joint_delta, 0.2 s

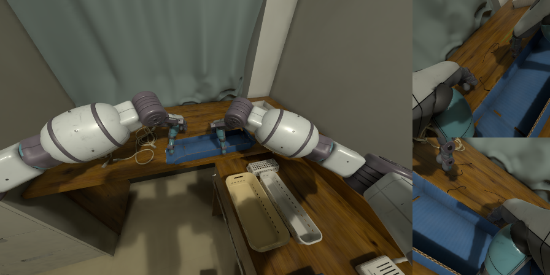R joints 85 46 -57 112 46 -80 48, 745 -155 131, -5 0 -100, 99 14 -5, 119, tips 22 -11 153, 29 138 150, 6 134 152. L joints 100 41 -72 112 50 -75 50, 741 44 181, 1 -1 -100, -94 33 -1, 119, tips 22 26 144, 30 -143 146, 5 -143 147. Torso joints 409. Base. Head -9 40. Camera 229 -12 610, 76 -11 -64, -15 -99 0

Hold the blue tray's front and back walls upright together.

R500498498495505497496493t500513503i500493502m500495502 L500488498508463436593500t500500500m500500500 B500500500
